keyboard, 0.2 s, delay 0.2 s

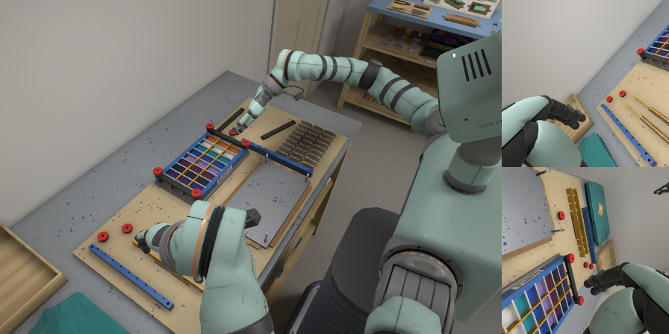R 12 581 719, -47 84 26, -46 2 -89, 81, tips 13 -10 103, 20 89 104, 5 90 105. L -99 469 227, 0 100 0, 84 0 -54, 81, tips 13 10 103, 18 -89 104, 3 -90 105. Base. Camera 784, 4 73 68, 100 -5 0

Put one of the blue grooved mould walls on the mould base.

R> d35 f18 w7 k4 e2 l9
